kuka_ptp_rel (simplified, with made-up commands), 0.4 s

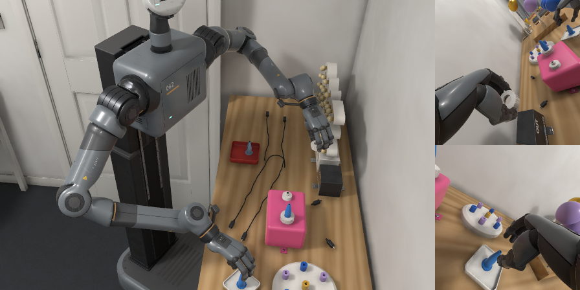R joints -5 54 -43 111 -30 -42 87, 504 -234 94, 36 0 -93, 93 -2 36, 41, tips 17 18 124, 26 75 125, 6 75 124, -15 75 121. L joints -15 68 -8 131 50 -36 0, 501 280 224, 31 -2 -95, -75 61 -25, 36, tips 17 -21 124, 26 -75 125, 6 -73 124, -14 -68 121. Torso joints 771. Base. Camera 890 -936 1284, -42 63 -66, 83 56 0

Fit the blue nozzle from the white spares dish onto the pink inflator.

R: PTP_REL {A1 0.03, A2 -5.16, A3 -0.71, A4 -8.93, A5 -7.20, A6 4.19, A7 4.62}
R: GRIP(36.2)
R: SET_thumb({thumb_x 0.1, thumb_y 4.1, thumb_z -0.5})
R: SET_index({index_x -0.3, index_y -4.4, index_z -0.5})
R: SET_middle({middle_x 0.0, middle_y -2.6, middle_z 0.1})
L: GRIP(21.1)
